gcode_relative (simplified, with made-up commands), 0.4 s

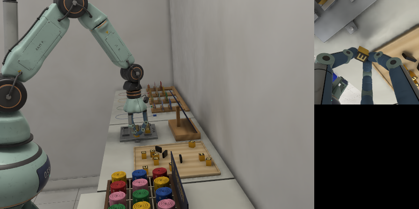R 401 182 869, 1 0 -100, 43 -90 0, 14, tips 0 -27 148, 7 6 147, -7 6 147. Base. Camera 403 -1138 1326, 6 96 -25, 99 -8 -6

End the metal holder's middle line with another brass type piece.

G91 G1 X4.3 Y113.1 Z0.0 A-0.1 B-0.1 C35.8 S0.2
